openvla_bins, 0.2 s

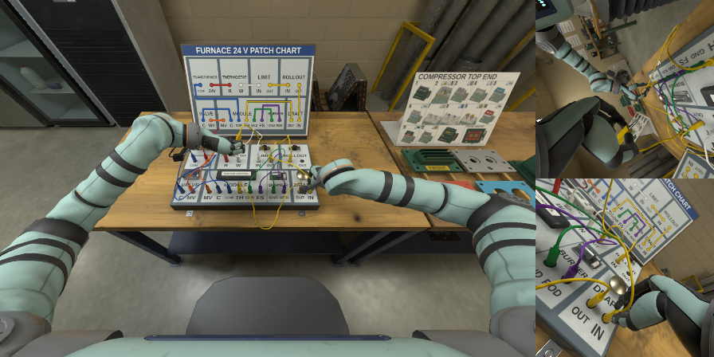R 152 24 611, -1 59 81, 0 -81 59, 3, tips 12 30 105, 20 47 105, 5 44 103. L -81 -103 514, 51 -31 80, -82 -46 34, 2, tips 15 -28 90, 16 -48 92, 5 -37 52. Base. Head 0 49. Camera 588, 0 -60 -80

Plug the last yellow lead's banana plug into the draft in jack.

129 130 131 128 128 128 10 128 128 128 128 128 128 128 129 129 128 128 128 128 128 128 0 128 128 128 128 128 128 128 128 128 128 128 128 128 128
